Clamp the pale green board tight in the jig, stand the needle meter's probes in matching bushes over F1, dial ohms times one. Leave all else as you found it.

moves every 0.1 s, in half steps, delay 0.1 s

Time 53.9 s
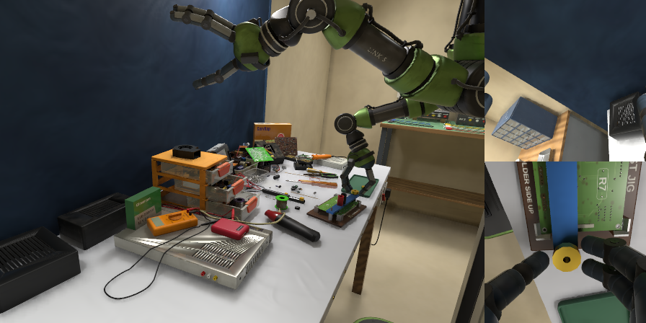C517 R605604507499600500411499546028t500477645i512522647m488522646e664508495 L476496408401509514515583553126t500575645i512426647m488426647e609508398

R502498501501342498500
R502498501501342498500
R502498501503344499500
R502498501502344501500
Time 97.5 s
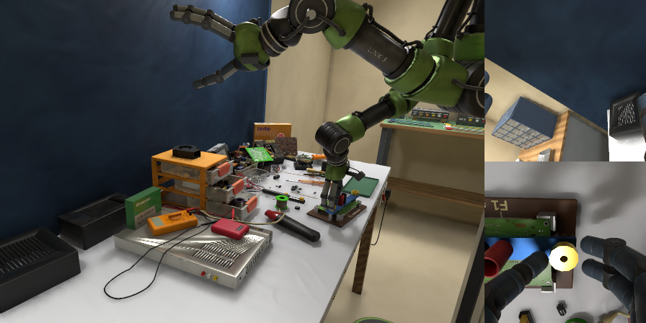C517 R575604474499600499460499408028t500476645i512522646m488522646e637504486 L476496407401509514515583553126t500575645i512426647m488426647e609508398

R502498501502344501500
R502500501502344501500
R502500501501342503500
R500502500501342503500
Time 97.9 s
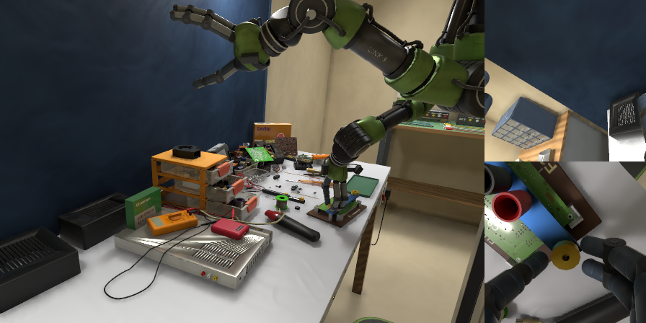C517 R575604474501600500542499409028t500476645i512522646m488522646e651507490 L476496407401509514515583553126t500575645i512426647m488426647e609508398

R501504498501342503500
R501504498500356504500t500501500i500499500m500499500
R501504498498380504500t500507498i500495499m500495499
R500502500498416506500t500502500i500499500m500499500
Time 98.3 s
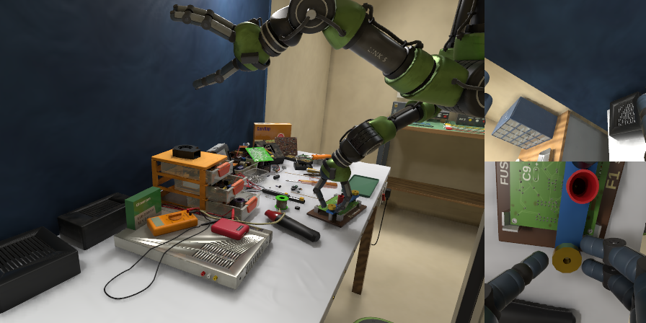C517 R575605474501600501594499467026t500478645i512521646m488521646e662508495 L476496407401509514515583553126t500575645i512426647m488426647e609508398

R500500500498452504500t500508498i500494499m500494499
Rt500500501i500499500m500499500
Rt500498501i500501501m500501501
Ri500503501m500503501
